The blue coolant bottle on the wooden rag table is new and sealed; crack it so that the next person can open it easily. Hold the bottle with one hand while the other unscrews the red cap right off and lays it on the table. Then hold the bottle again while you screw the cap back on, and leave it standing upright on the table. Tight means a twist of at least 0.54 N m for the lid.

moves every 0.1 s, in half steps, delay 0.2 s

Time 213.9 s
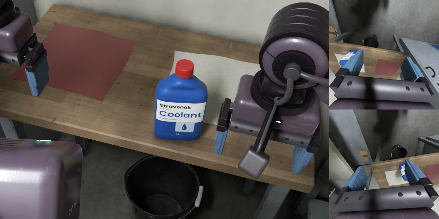C547 R539606328500600499404500527094e614583292 L447604359500600500403500525094e362573364

hold
R497502508500512500500 L505506507502504496500
R495506522500530500500 L512514518505510493500
R489512543500560500500 L522530533512518485500
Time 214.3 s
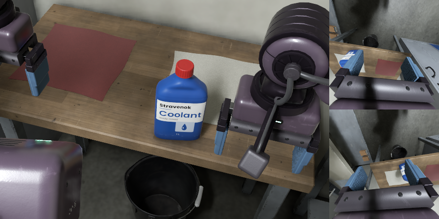C547 R539606328500600499404500527094e614583292 L447604359500600500403500525094e362573364

R484516563500588500500 L534542550517526478500
R479518576500608500500 L543550560521532472500
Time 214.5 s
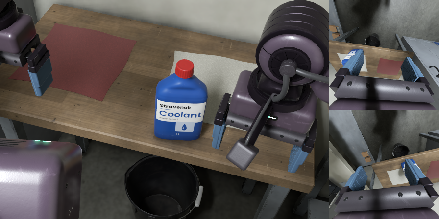C547 R539607330500600499408500539094e613583293 L449606361503600502405502530094e362574364

R478520582502616500500e471502555 L547554566522536470500
R478522584502618500500e470500553 L549554566524536469500
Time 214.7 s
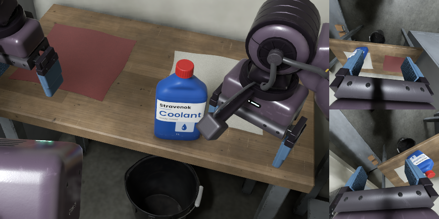C547 R537608337500600499426500567094e611584298 L453610366512599508408508539094e362577365

R478520584502620500500e468500553 L549554566524536469500
R478520584502620500500e464504552 L549552564524536469500
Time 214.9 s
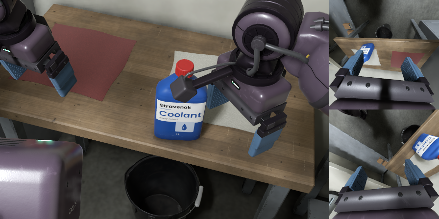C547 R535611346500600499459501591094e608585304 L457616373523597513415513551094e361582365

R478520584502620500500e462504552 L549554564524538469500
R478522586502620500500 L549552564524538467500
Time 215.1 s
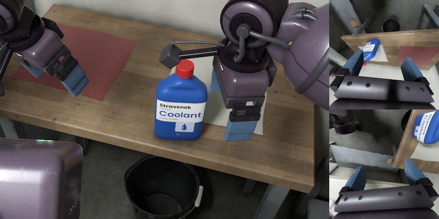C547 R533612354500600499500501600094e605585309 L462621379535592517424517562094e360587365

R478522584502620500500 L547554564524536469500
R478522584502620500500 L547552564524536469500e506556503
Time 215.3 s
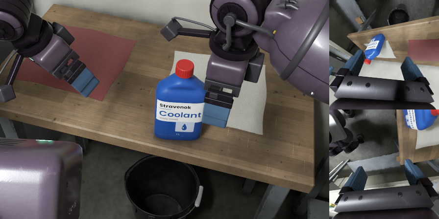C547 R531615362500600500540501592094e601585314 L467627385547587518435520573094e360592366

R478520584502620500500 L547552562526536469500e512556503
R478520584502620500500 L547552558526536467500
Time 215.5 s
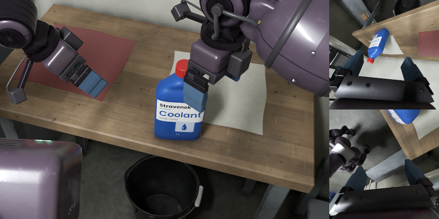C547 R529617371500600500574501567094e597586319 L472632392558580518447520582094e360598366

R478520584502620500500 L548556554524536469500
R478522584502618500500 L553560549522536468500
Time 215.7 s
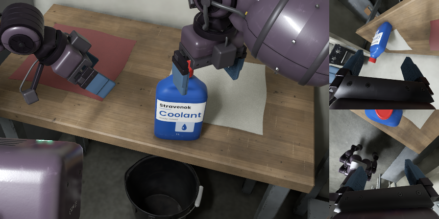C547 R526619379500600500595500532094e592587324 L477637398568572516460517590094e361603366

R480520582502616500500 L556560541522534468500
R479520578502612500500 L553560528522532470500e551618492
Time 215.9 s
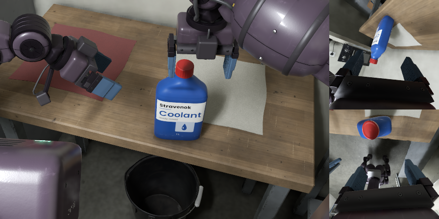C547 R524621388500600499600500490094e587588329 L481643403577563512474514595094e364611367

R481518572502606500500 L550556518521530472500e556622483
R483516560502588500500 L543550509517524478500e552596482
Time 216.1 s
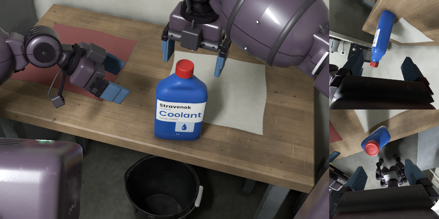C547 R522623396500600499588500452094e582588333 L487649406584553507487509599094e368620367

R489508545502564500500 L532536506510512487500
R493504525502538498500 L520518500
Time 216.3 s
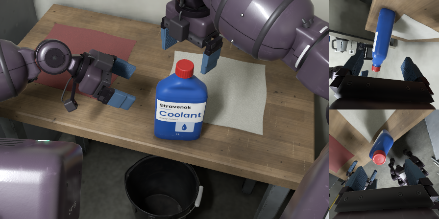C547 R521625403500600499566499425094e576589337 L492655408589546501498503600094e374632366

L508510499
L502504500500500500500
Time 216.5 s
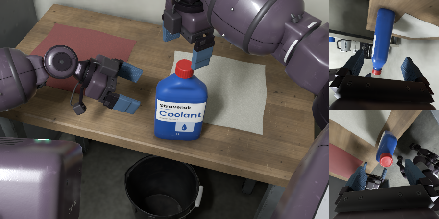C547 R519626407500600499550500413094e572589340 L495658408591542499501500600094e378638365

hold
hold
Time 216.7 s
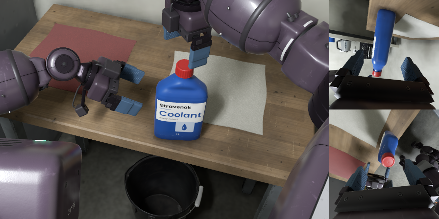C547 R519626408501600500546499411094e570589340 L495659408591542499501500600094e379639364

hold
hold
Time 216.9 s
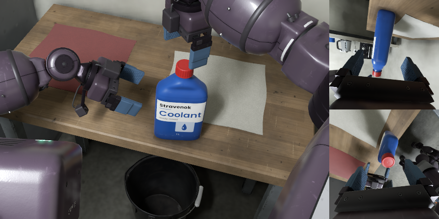C547 R519626408501600500546500411094e570589340 L495659408591542499501500600094e379639364

R502506496500510502468 L512506497
R503512492500518502500 L523510495500502500500
R505520489500528500500 L537514490
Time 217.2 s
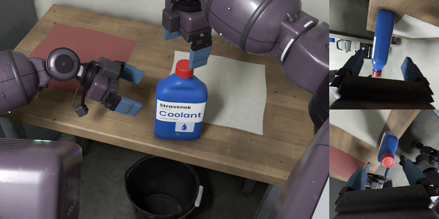C547 R519626408501600500547500411094e570589340 L495659408591542499501500600094e379639364

R505524491500532500500 L543514491500502500500
R505528493500534500500 L549512492500502500500
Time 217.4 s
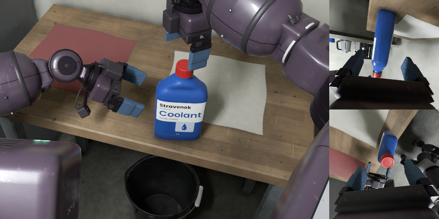C547 R520627407500600500541500409094e571590340 L497660408591542499501500600094e381640365

R503528494502534500500 L549508492500502500486
R500530496502534500500 L549504496
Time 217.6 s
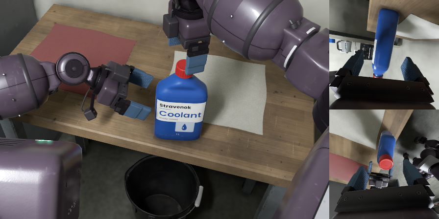C547 R520630406500600500531500405080e573591339 L502661407591542498502500600094e384641365

R500526498500532500500 L545502497e539496515
R500522500500526500500e500504500 L538500499
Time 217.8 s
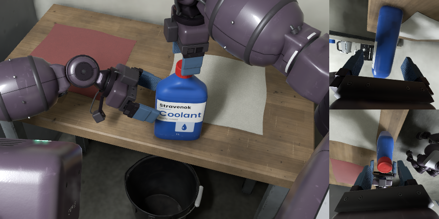C547 R520633405500600500519500402062e573593339 L507662406591542497503500600094e389642366

R500516500500518500500 L526500501
R498506500 L512500499
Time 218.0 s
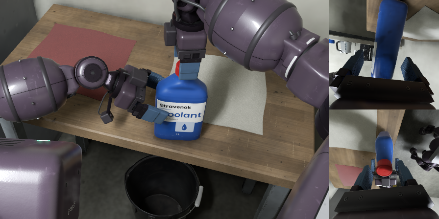C547 R520635405500600500508500400062e574594339 L511662405591542497503500600094e393642367

L504500498
hold
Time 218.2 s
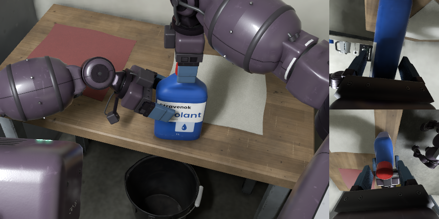C547 R520637405500600500501500400062e574594338 L514662406591542497503500600080e395641368

L500500500500500500472
hold
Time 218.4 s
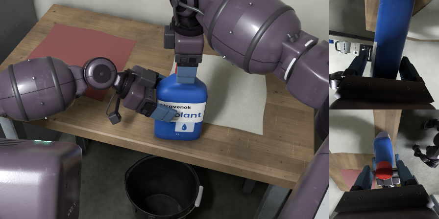C547 R520637405500600500500500400062e574594338 L515662405591542497503500600080e396641368

hold
hold
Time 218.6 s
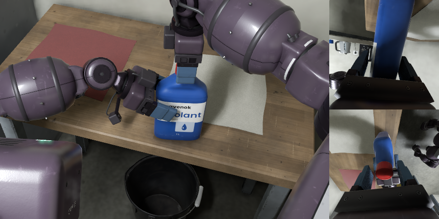C547 R520637405500600500500500400062e574595339 L515662405591542497503500600066e396641368

R502500500
L500500500500500500494
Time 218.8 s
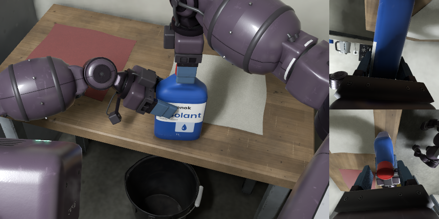C547 R520637405500600500500500400062e574594339 L515662405591542497503500600057e396641368

hold
hold
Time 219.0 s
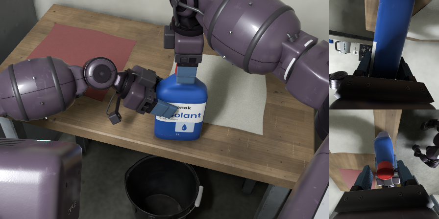C547 R520637405500600500500500400062e574594339 L515662406591542497503500600057e396641368

R498500498500502500488
R498500496500502500468
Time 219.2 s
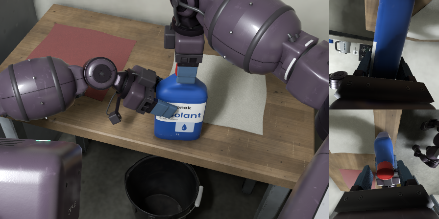C547 R521637405500600500500500400062e574594338 L515662406591542497503500600057e396641368

R500500496
hold
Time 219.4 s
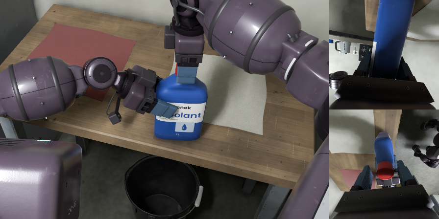C547 R520637405500600500499500400062e574594338 L515662406591542497503500600057e396641368

hold
hold
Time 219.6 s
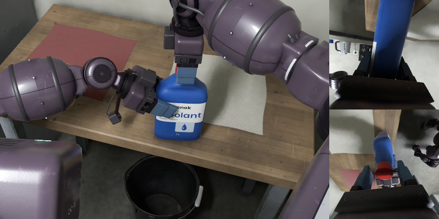C547 R520637405500600500499500400058e574595338 L515662406591542497503500600057e396641368

hold
R500500500500496500500
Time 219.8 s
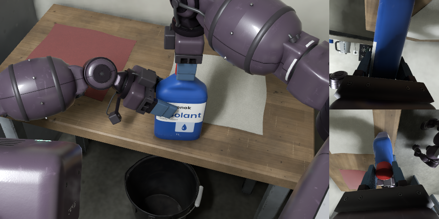C547 R520637405500600500499500400038e574595338 L515662406591542497503500600057e396641368

R500500500500478500500
R500500500500454500500
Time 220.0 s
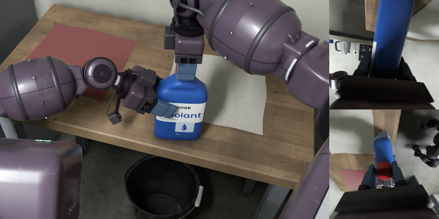C547 R520637405500600500499500400038e574595338 L515662406591542497503500600057e396641368

R500500498498420500500
R500500498498394500500
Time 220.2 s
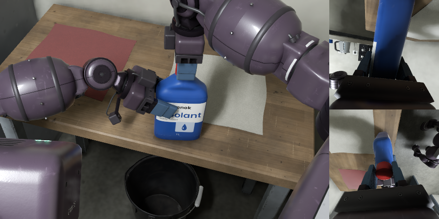C547 R521637405500600500502500400038e574595338 L515662405591542498502501600057e396641368

R500500498498380500500
R500500498498380500500
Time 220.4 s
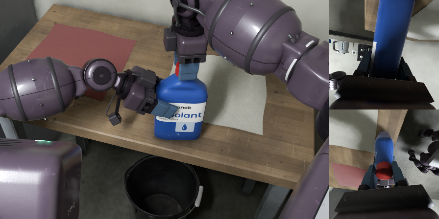C547 R521637405500600500524500403038e574595338 L515662405591542499501500600057e395641368

R500500498498384498500
R500500498496386498500
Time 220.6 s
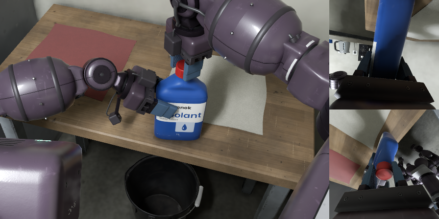C547 R520637405500600501561501421038e574594338 L515662405591542497503500600057e396641368

R500500498496386498500
R500500498496386498500
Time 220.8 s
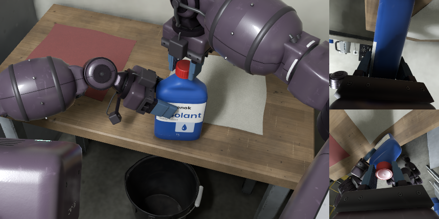C547 R520637405500600501587501451038e575594338 L515662405591542497503500600057e396641368

R502500498496386498500
R502500498496386498500
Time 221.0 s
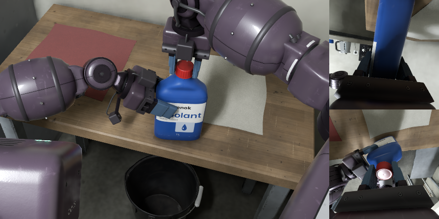C547 R520637405499600501599501488038e575594338 L515662405591542497503500600057e396642368

R502500498497388496500
R502500498497388496500
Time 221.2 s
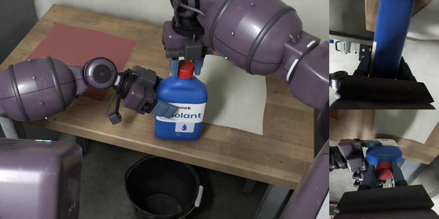C547 R520637405499600501596501527038e575594338 L515662405591542497503500600057e396642368

R502500498498386496500
R504500500498386496500
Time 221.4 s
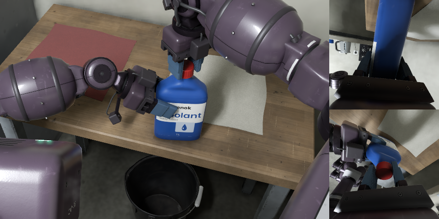C547 R520637405499600501579500562038e575594338 L515662405591542497503500600057e396641368

R504500500498386496500
R502500500498386496500
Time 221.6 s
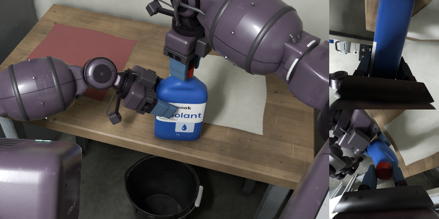C547 R520637405499600501549500587038e575594338 L515662405591542497503500600057e396641368

R502500500498386496500
R502498500500386496500
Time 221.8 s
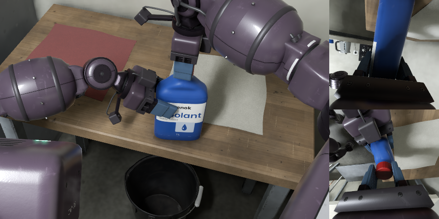C547 R520637405498600500512500599038e575594338 L515662405591542497503500600057e396641368

R504498500500388496500
R502498500500388496500
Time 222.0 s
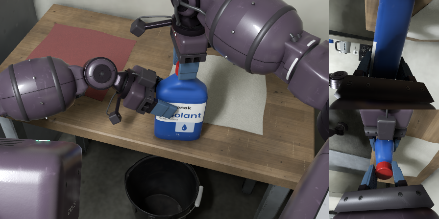C547 R520637405498600500472500596038e574594338 L515662405591542497503500600057e396641368

R502498500500386496500
R502498500500386496500 L498500500
